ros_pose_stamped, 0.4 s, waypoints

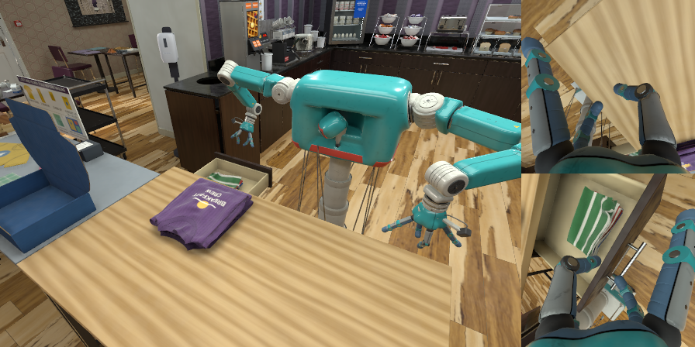R -59 -596 855, 53 -11 -84, -80 28 -54, 32, tips 0 -22 123, 96 0 108, 0 23 123, -95 0 110. L 406 350 984, 0 -1 -100, 97 23 0, 26, tips 0 20 123, 94 0 110, 0 -20 123, -96 0 109. Base. Camera 1112 254 1590, -71 -44 -55, -51 86 -2
right_pose: {position: {x: -0.0589, y: -0.5963, z: 0.8551}, orientation: {x: -0.564, y: 0.776, z: -0.211, w: 0.189}}
right_gripper: {position: 0.0316}
right_thumb: {thumb_x: 0.0000, thumb_y: -0.0223, thumb_z: 0.1230}
right_index: {index_x: 0.0963, index_y: 0.0000, index_z: 0.1084}
right_middle: {middle_x: 0.0000, middle_y: 0.0227, middle_z: 0.1230}
right_ring: {ring_x: -0.0952, ring_y: 0.0000, ring_z: 0.1096}
left_pose: {position: {x: 0.4061, y: 0.3498, z: 0.9842}, orientation: {x: 0.620, y: 0.784, z: -0.002, w: 0.002}}
left_gripper: {position: 0.0264}
left_thumb: {thumb_x: 0.0000, thumb_y: 0.0196, thumb_z: 0.1230}
left_index: {index_x: 0.0945, index_y: 0.0000, index_z: 0.1101}
left_middle: {middle_x: 0.0000, middle_y: -0.0202, middle_z: 0.1228}
left_ring: {ring_x: -0.0962, ring_y: 0.0000, ring_z: 0.1085}
base: {forward: 0.0000, left: 0.0000, turn_left: 0.000}

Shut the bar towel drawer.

right_pose: {position: {x: -0.0879, y: -0.5887, z: 0.8307}, orientation: {x: -0.604, y: 0.680, z: -0.310, w: 0.278}}
right_gripper: {position: 0.0313}
right_index: {index_x: 0.0962, index_y: 0.0000, index_z: 0.1092}
right_middle: {middle_x: 0.0000, middle_y: 0.0228, middle_z: 0.1230}
right_ring: {ring_x: -0.0967, ring_y: 0.0000, ring_z: 0.1085}
left_pose: {position: {x: 0.4060, y: 0.3499, z: 0.9843}, orientation: {x: 0.620, y: 0.784, z: -0.002, w: 0.002}}
left_gripper: {position: 0.0266}
left_index: {index_x: 0.0968, index_y: 0.0000, index_z: 0.1078}
left_middle: {middle_x: 0.0000, middle_y: -0.0203, middle_z: 0.1225}
left_ring: {ring_x: -0.0965, ring_y: 0.0000, ring_z: 0.1083}
base: {forward: -0.0001, left: 0.0000, turn_left: 0.000}
